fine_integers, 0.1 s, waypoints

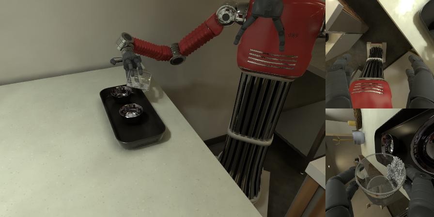R 432 -542 1120, 69 61 -40, -29 -28 -91, 70, tips 19 -43 146, 18 44 146, -18 48 146, -18 -45 146. L 393 -71 1350, 0 0 -100, 0 -100 0, 126, tips 18 74 147, 18 -74 147, -18 -74 147, -18 74 147. Camera 1278 -66 1652, -75 -31 -58, -38 92 1
43215,-54221,111985,-18559,8228,-5515,7022,1850,-4256,14590,1842,4366,14646,-1842,4798,14628,-1842,-4512,14615,39273,-7054,134976,31410,27,-17,12610,1842,7401,14657,1842,-7407,14654,-1842,-7407,14654,-1842,7409,14653

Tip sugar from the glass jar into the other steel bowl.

42158,-56448,111408,-16966,9182,-4122,5595,1845,-1535,14026,1842,144,13452,-1842,475,13633,-1842,-356,13538,39303,-7047,134978,31407,28,2,12610,1842,7401,14657,1842,-7407,14654,-1842,-7407,14654,-1842,7409,14653
